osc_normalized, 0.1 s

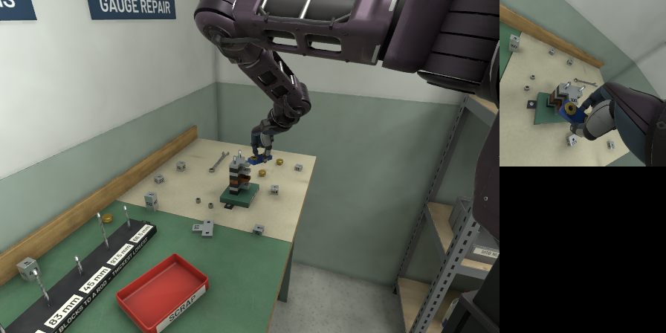R 186 -572 1002, 1 0 -100, 38 -92 0, 12, tips 13 21 104, 14 55 105, 6 37 53, -9 35 47, -18 35 43. Base. Camera 380 105 1344, -21 -86 -47, -97 22 2

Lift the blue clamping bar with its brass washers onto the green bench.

[-0.031, 0.027, -0.084, 0.005, 0.002, -0.089, 1.00, 0.000, 0.000, 0.000, 0.000, 0.000, 0.000, 0.000, 0.000, 0.000, 0.000, 0.000, 0.000, 0.000, 0.000, 0.000, 0.000, 0.000, 0.000]
